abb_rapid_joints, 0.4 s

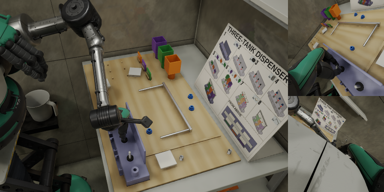R joints 153 49 -65 128 126 -111 89, 207 -110 422, 0 0 -100, 100 0 0, 96, tips 15 -12 123, 21 106 124, 4 106 125, -13 107 122, -28 104 102. L joints 117 -2 -114 92 98 -101 162, 421 -19 74, 1 1 -100, -26 -96 -1, 1, tips 15 -35 125, 16 -59 126, 6 -45 64, -10 -42 57, -22 -41 52. Torso joints 233. Base. Camera 413 -546 729, 10 73 -68, 99 -14 0
T_ROB_R: MoveAbsJ [153.2,48.9,-64.6,128.0,125.9,-111.2,88.9], vmax, fine, tool0;
T_ROB_R: g_MoveTo 96.0;
T_ROB_R: Set_thumb [14.9,-12.1,123.0];
T_ROB_R: Set_index [21.1,105.7,124.2];
T_ROB_R: Set_middle [4.0,106.4,125.3];
T_ROB_R: Set_ring [-12.5,106.7,121.6];
T_ROB_R: Set_little [-28.2,104.4,102.2];
T_ROB_L: MoveAbsJ [116.8,-1.8,-114.0,92.4,97.5,-101.5,162.2], vmax, fine, tool0;
T_ROB_L: g_MoveTo 1.3;
T_ROB_L: Set_thumb [15.3,-35.4,125.1];
T_ROB_L: Set_index [15.9,-58.5,126.3];
T_ROB_L: Set_middle [6.3,-44.9,64.4];
T_ROB_L: Set_ring [-10.3,-42.4,57.4];
T_ROB_L: Set_little [-21.8,-41.0,52.2];
Set_torso [232.6];
Set_base [0.0,0.0,0.0];

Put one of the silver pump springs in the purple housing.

T_ROB_R: MoveAbsJ [153.2,49.0,-64.6,128.0,125.9,-111.2,88.9], vmax, fine, tool0;
T_ROB_R: Set_thumb [14.9,-12.0,123.1];
T_ROB_R: Set_index [21.1,105.6,124.3];
T_ROB_R: Set_middle [3.9,106.3,125.3];
T_ROB_R: Set_ring [-12.6,106.7,121.6];
T_ROB_R: Set_little [-28.2,104.3,102.2];
T_ROB_L: MoveAbsJ [114.6,-1.7,-113.6,92.1,95.5,-101.9,162.7], vmax, fine, tool0;
T_ROB_L: g_MoveTo 0.0;
T_ROB_L: Set_thumb [16.7,-45.1,122.2];
T_ROB_L: Set_index [17.7,-48.1,122.9];
T_ROB_L: Set_middle [6.2,-45.0,64.3];
T_ROB_L: Set_ring [-10.6,-41.9,57.0];
T_ROB_L: Set_little [-21.4,-41.0,52.2];
Set_base [0.1,0.0,0.0];
